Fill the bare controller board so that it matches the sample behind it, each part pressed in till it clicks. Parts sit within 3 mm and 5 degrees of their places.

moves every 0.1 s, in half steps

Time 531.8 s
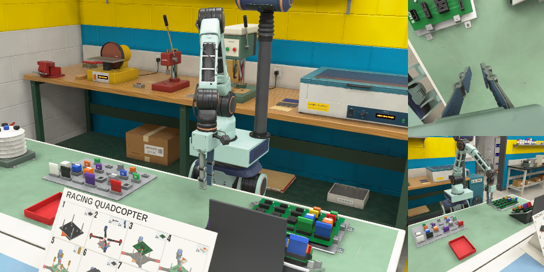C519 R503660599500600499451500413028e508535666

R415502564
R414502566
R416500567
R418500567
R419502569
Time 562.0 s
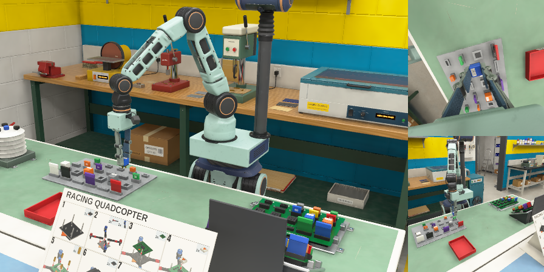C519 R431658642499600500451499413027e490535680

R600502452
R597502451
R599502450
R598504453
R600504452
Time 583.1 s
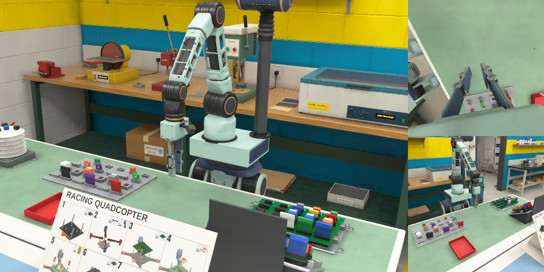C519 R475659624500600499451500413028e507530682

R414502566
R417502565
R415502565
R414502568502500499500
R416500567
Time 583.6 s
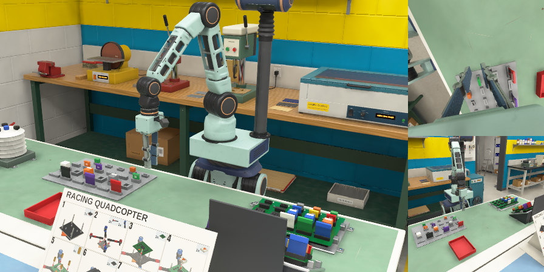C519 R452660643501600500451500413028e501531685

R416500567501500502500
R417502569
R417502569
R415502570
R417502569
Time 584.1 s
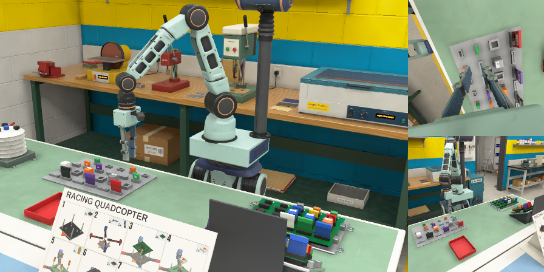C519 R429660662501600500451500413028e491533687

R419502569
R418500571
R419500570
R419502570
R419506570
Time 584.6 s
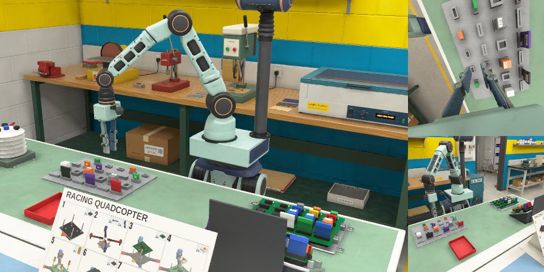C519 R406661682501600500451500413028e477539690

R424510566
R434516559
R450520544
R474526522
R492520507
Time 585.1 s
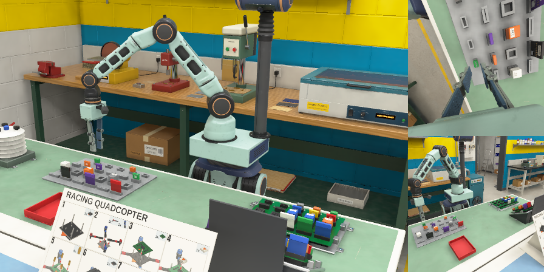C519 R391666695501600500451500413028e464547695

R498508501
R500502500500500500500
hold
hold
R502520499
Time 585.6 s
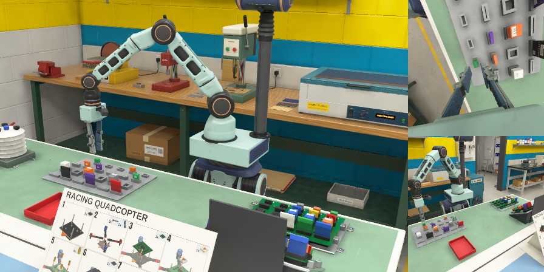C519 R391667696500600500451500413028e463548695

R502538499
R500546500
R500540500e483514494
R502530499e489512493
R500518500e493506498
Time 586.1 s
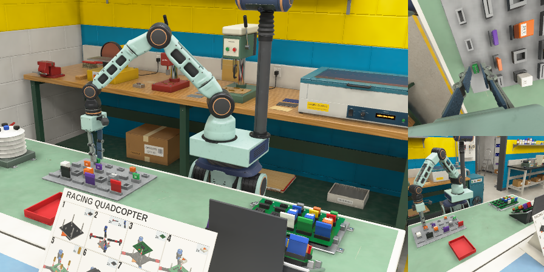C519 R391677695500600500451500413028e459551694

Re497502499
R500502500
hold
R500500500498500501472
hold
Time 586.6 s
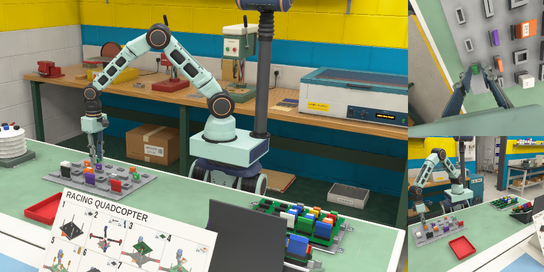C519 R391678695500600500451500413026e458552694

hold
hold
hold
hold
hold
hold
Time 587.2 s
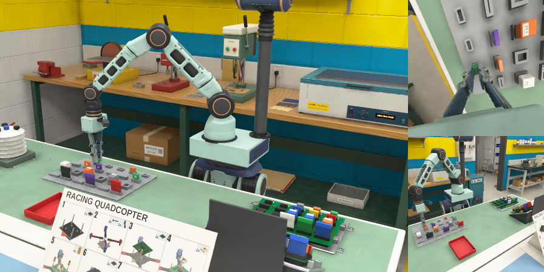C519 R391678696500600500451500413013e458552694

R500478500
R503458497
R519448476
R537452450502500499500
R553466431
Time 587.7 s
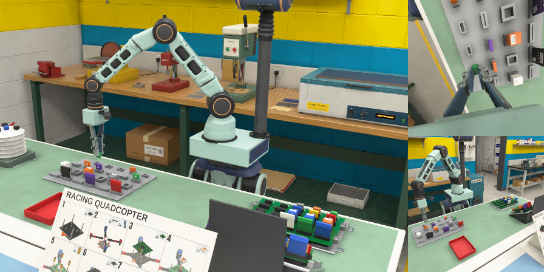C519 R395668690500600500451500413013e466546692

R564484421
R572494418
R574498419
R575500421
R578500422
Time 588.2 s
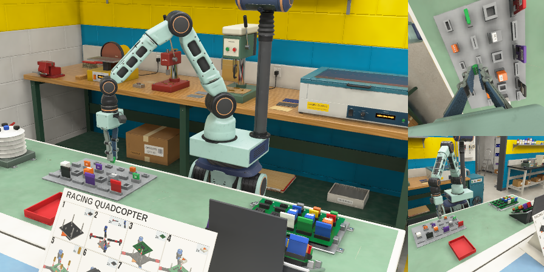C519 R415666668500600500451500413013e479538685

R579500426
R582500427
R584500428
R584500433
R587498436
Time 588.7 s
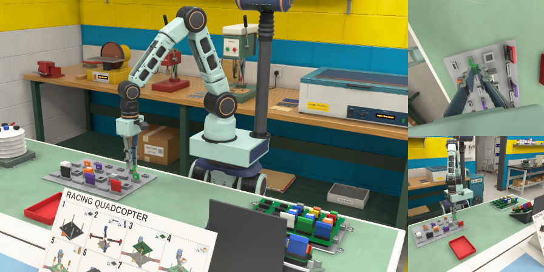C519 R437666648500600500451500413013e491534681

R588498438500500500500
R590500439
R591500441
R594500442
R595500446
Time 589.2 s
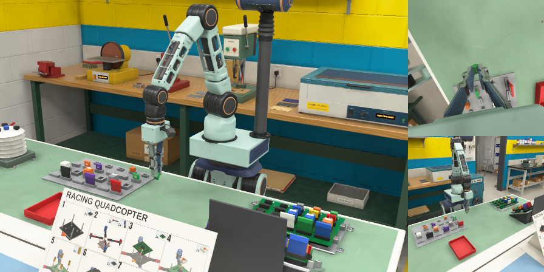C519 R463666631499600500451500413013e501532678

R596500447
R596500449
R598500453
R598500455
R601498456
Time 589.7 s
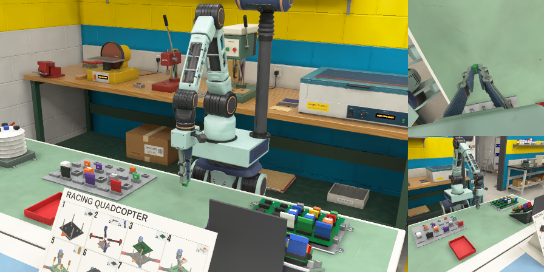C519 R489666617499600500451500413013e508532675

R602498458
R601500462
R603500466
R603500468
R606500469
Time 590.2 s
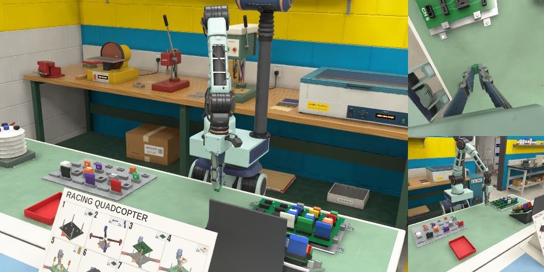C519 R518665607500600500451500413013e513533669

R605500472
R608500475
R608500479500500500500
R608500481e540514470
R607500484
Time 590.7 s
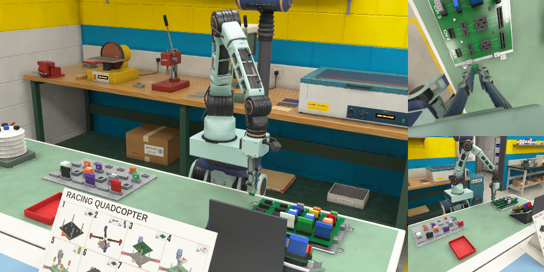C519 R548665600499600501451500413013e522536660

R606502486
R596510490
R581518494
R552524496
R525524497
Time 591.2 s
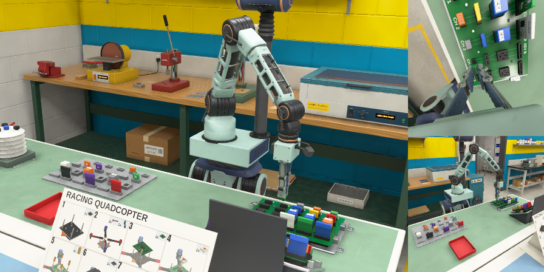C519 R570668598499600501451500413013e532542651

R508514497
R500504500
hold
hold
R500502500
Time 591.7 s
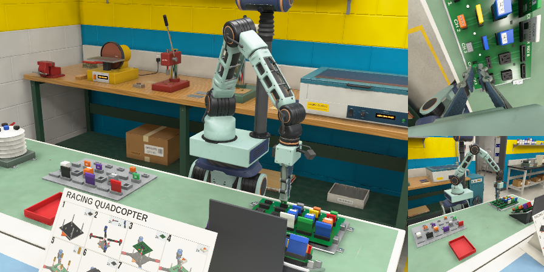C519 R572671598500600500451500413013e532543650

R500504500
R500508500
R500512500
R500516500
R499518498
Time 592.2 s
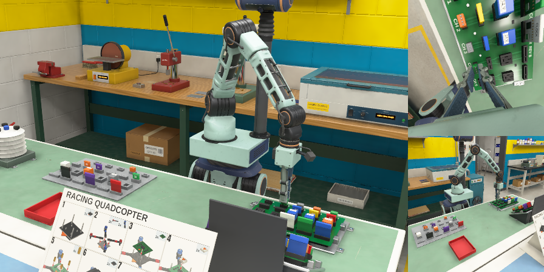C519 R572673598500600500451500413013e533543649

R499524498
R497528499
hold
hold
R499510498
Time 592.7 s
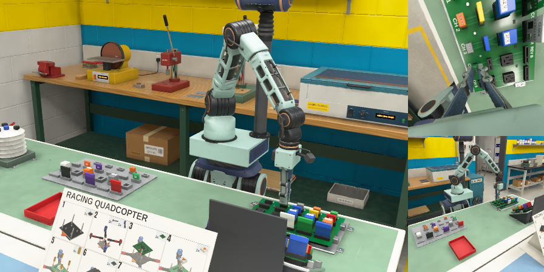C519 R572674598500600500451500413013e533544648

R499502498
R497500499
hold
hold
R499500498498500501515
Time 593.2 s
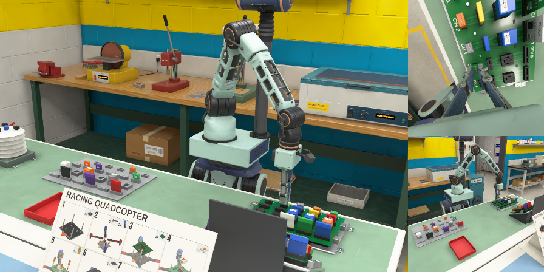C519 R572674598500600500451500413013e533544648

hold
hold
hold
R499490503
R498470501
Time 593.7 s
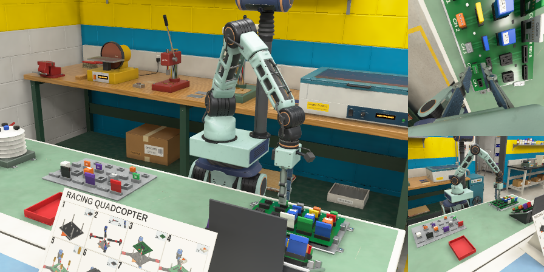C519 R572672598500600500451500413028e533543649

R480458503
R447460507
R419472511
R401484515
R396494517503500501500
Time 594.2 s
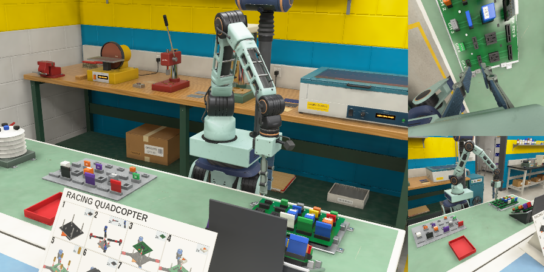C519 R553664601500600499451500413028e524537659

R394498518
R396498519501500502495
R396498524
R395498526
R395498526
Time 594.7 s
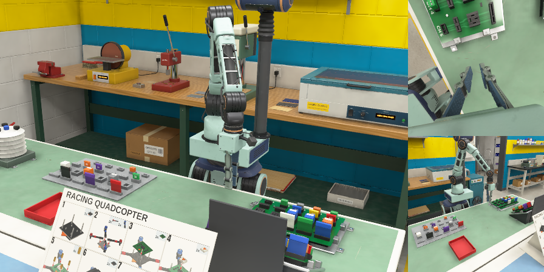C519 R524664607500600499451500413023e516533669

R395498528502500499500
R395498528
R399498531
R399498533
R398498536
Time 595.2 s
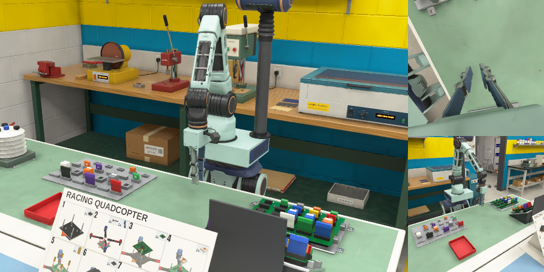C519 R495663615501600500451500413023e510531676

R400498535
R399498538
R399498539
R403500542
R403500544
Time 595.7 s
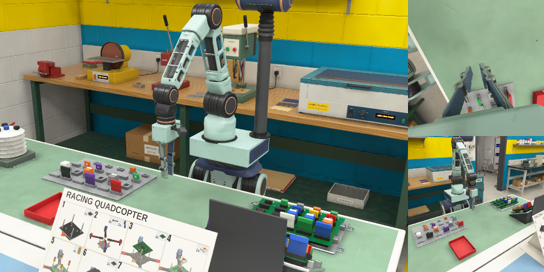C519 R468663627501600500451500413023e504531678

R402498545
R404498546
R405498548
R405498550
R407498554
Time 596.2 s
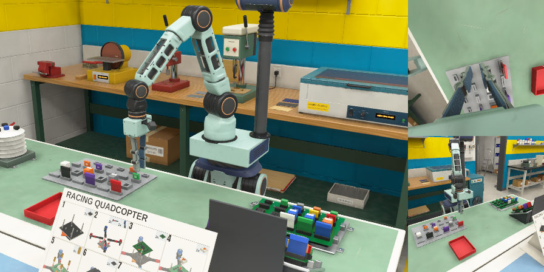C519 R441662640500600500451500413023e495533679

R409498553
R409498555
R410498557
R409498559
R413498560
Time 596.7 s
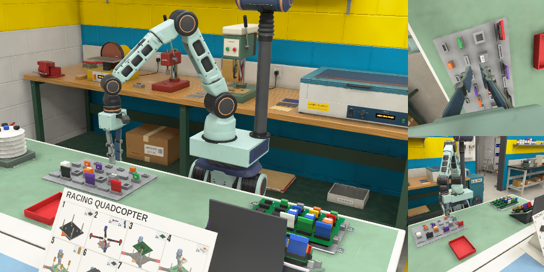C519 R416662656500600500451500413023e482538681

R414498562
R414498566
R414500566498500501500e451526512
R416502567
R424506565
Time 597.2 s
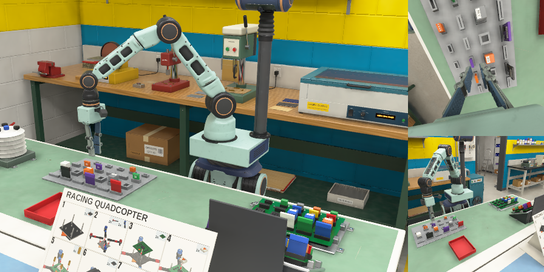C519 R395661672501600500451500413023e468545685

R432512559
R451520541
R476526522
R490520508
hold
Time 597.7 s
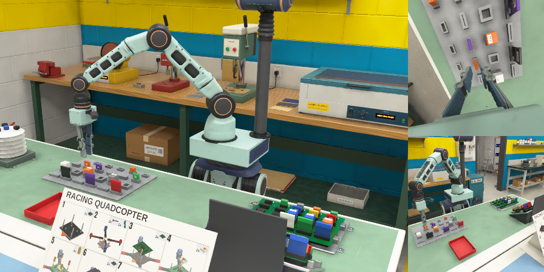C519 R384667682500600500451500413023e459552688

hold
hold
hold
R500518500
R501534502
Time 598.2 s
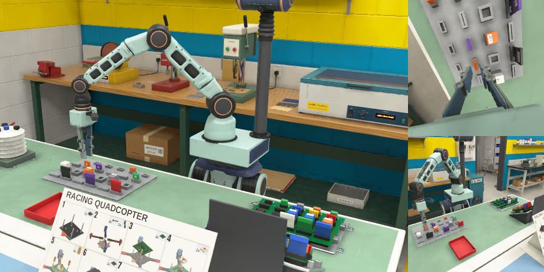C519 R384668682500600500451500413023e459552688

R501540502
R500536500
R500526500
R500516500
hold
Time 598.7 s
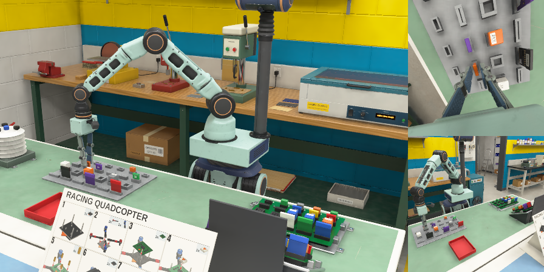C519 R384676683500600500451500413023e455555688

R500502500
hold
R500500500500500500477
hold
hold
hold
